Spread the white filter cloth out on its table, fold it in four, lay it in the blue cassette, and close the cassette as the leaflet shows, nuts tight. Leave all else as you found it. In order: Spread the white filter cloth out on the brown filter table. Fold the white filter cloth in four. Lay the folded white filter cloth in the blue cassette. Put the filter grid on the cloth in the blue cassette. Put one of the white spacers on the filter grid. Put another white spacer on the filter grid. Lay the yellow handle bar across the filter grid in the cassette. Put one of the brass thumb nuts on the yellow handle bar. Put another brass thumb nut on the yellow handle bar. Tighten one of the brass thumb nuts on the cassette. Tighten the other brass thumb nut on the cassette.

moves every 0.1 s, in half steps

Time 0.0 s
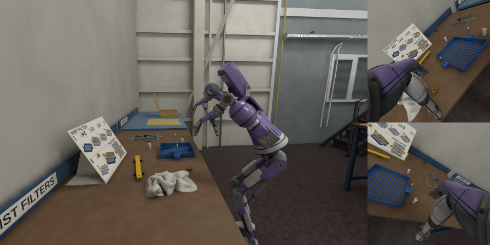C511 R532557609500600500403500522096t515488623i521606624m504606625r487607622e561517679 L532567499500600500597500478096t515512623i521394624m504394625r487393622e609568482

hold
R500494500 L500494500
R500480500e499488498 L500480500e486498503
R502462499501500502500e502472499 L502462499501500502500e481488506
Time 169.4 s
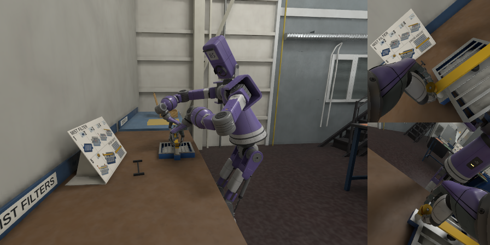C511 R482591597500600500600500503024t515526624i525566625m506565625r490543556e500523646 L488591530500600499600500492024t518476624i523436626m506438625r490457556e548543460

R502502499499610498500 L504502503502612499500
R502500499498600501500 L503502501502602499500e513450477
R502500499498592501500e540498574 L502502499502590499500t501484496i498513496m500505498
R502502499500590500500 L504502498502588499500
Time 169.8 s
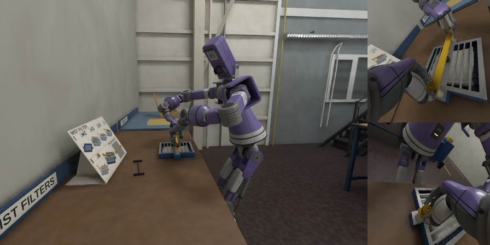C511 R482591597500600500576500435024t514525624i524565625m506564625r490543556e508524662 L489591530500600499569500427024t516475624i524435626m506436625r490457556e551533455

R499502498500586500500 L504502498501586497500
R499502498500590500500e550488562 L504502498501592497500
R500502500500600500500t503518495i498491497 L504502498501600497500
R500502500501602502500e547468552 L504502498499602498500t500485497m500506498
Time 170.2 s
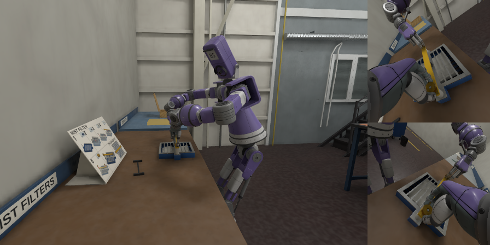C511 R482591597500600501522501402024t513526624i524564625m506565625r490543556e517521674 L489591530500600500512500401024t516474624i523434626m506436625r490457556e544532459

R501502502498590501500 L504502498499592498500
R501502502498574501500 L503502496499578498500
R502502499500568500500e514476513 L501502497499570498500
R502502499502564499500 L501502497497566499500
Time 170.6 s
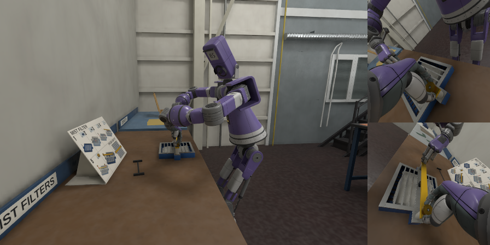C511 R482592597500600500465500406024t513526624i524565625m506565625r490543556e523516680 L489591530500600501455501411024t514474624i523435626m506435626r490457556e533535467

R502502499500564500500t504517496m500492498 L500502496497566499500
R502502499500568500500 L500502496500566500500e457490542
R502502499502574499500 L500502496500572500500
R502502499502588499500 L500502496498586501500e452486554
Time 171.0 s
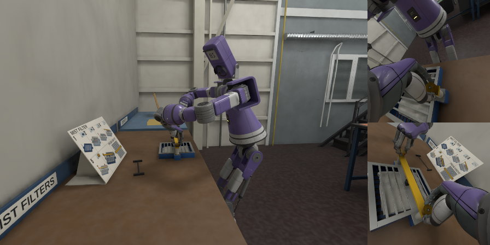C511 R482591597501600500426500432024t513526624i524565625m506566626r490543556e524519681 L489591530500600501419501441024t514474624i523435626m506435626r490457556e524534476

R500502500503604501500 L500504496498602501500
R500502500501614502500t505516496m500491497e445540441 L501502497498612501500e450464562
R499502498503618501500 L499502498498616501500e450436559
R499502498503616501500 L498502496498616501500e458428553
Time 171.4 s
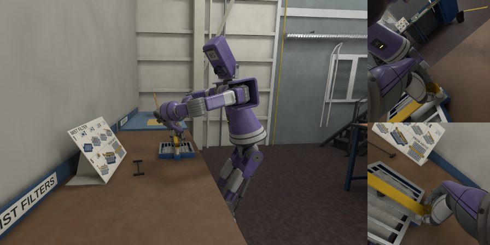C511 R482591597500600499400500502024t515526624i524565625m506565626r490543556e515527671 L489591530500600501401500513024t514475625i523435626m506436626r490457556e515527488

R502502499503606501500 L498502496498604501500e473442542
R501500497503566501500 L498502496498564501500
R501500497504528498500 L496502497498526501500t503484496i499512496
L499502498500504500500
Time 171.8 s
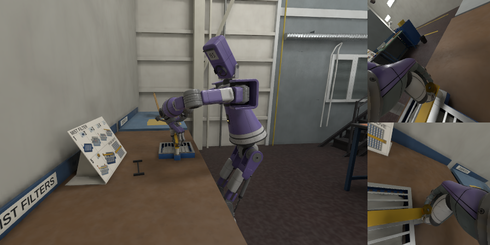C511 R483591597500600500413500549024t516526624i524565625m506565626r490543556e508532659 L489591530500600500419501559024t514475625i523436626m506436626r490457556e511519493

hold
Rt502514497i498492498m500494498 Lt503487497i499510497m500505498
R501502497502496499500t501505499i499497499m500498499 L498502501500494500500t501495499i499503499m500502499
R503502496500488500500t500499500i500501500m500501500 L496502502500488500500t500501500i500499500m500499500
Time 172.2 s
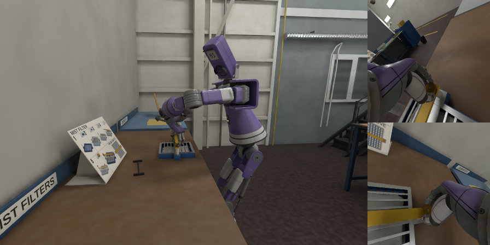C511 R483591597500600500413500549025t516526624i524566625m506565626r490543556e508532659 L489591530501600500419501558025t514475625i524435625m506436626r490457556e511519493

R502502499500474500500i500501500m500501500 L496502502500474500500i500499500m500499500
R502502499500458500500t500498500i500501500m500501500 L496502502501458502500t500502500i500499500m500499500
R500500500500432500500t500497500i500502500m500501500 L498502501501430502500t500502500i500498500m500498500e509506479
R500500500499408498500t500495500i500505500m500505500r500500501e548464574 L500502500500408500500t500505500i499494500m500495500r500500501
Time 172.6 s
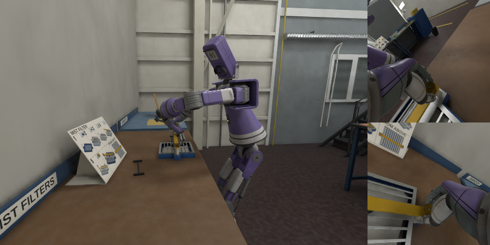C511 R483592597500600500402500521029t516524624i524568625m505569626r490543556e512530666 L489592530500600500405500531030t513477625i524432626m506432626r490457556e512521491

R501500502499394498500t500494500i500507500m501509499r500498505 L500500500500394500500t501506500i499490499m500490499r500501505
R501500502500390500500m501507499r500497506e562458571 L500500500500392500500t501504500m500493499r500503506e535510440
R501498502498396501500t499497500r500498507 L501498497500398500500t501501500i500497500r500502507
R499498503497404499500m500500499r500499505e531454531 L501500497500404500500t501500500r500501505
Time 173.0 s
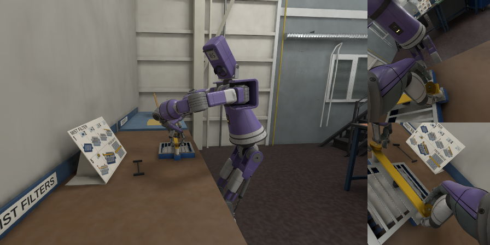C511 R483592597500600501414501449042t516518624i524575625m506576625r490540562e523522679 L489591530500600499409500459043t514482625i523423625m506424625r490460562e518522481

R497500504497414499500m500499500 L502502499502414499500m500501500
R495498503497426499500r500500502 L500500500503426501500r500500502e544496446
R498500501497436499500e488462491 L500500500503436501500
R498498501500440500500 L500500500501438502500
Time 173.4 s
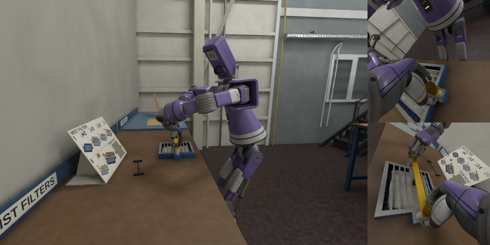C511 R483592597500600500448501415043t515518624i524575625m506575625r490540566e523514680 L489592530501600500439500421042t515482625i523424626m506425625r490460565e527522470

R496498502500440500500e480482481 L502498499500440500500
R498502501500438500500 L502500499500438500500
R497500499498438501500 L502500499501440502500
R499500498499430498500 L502502499501434502500
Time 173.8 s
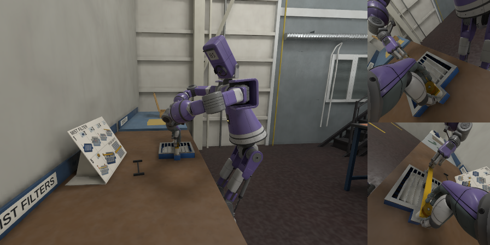C511 R483592597500600500488500401043t515518624i524575625m506575625r490540566e520513677 L489592530500600499478500403042t515482625i523424626m506425625r490460566e535521462

R499498498499420498500e465524465 L502500499500422500500e545480466
R499500498499414498500 L500500500500414500500e537464473
R499500498498420501500 L500498500503420501500
R500500500498430501500 L501498502503432501500e520468487
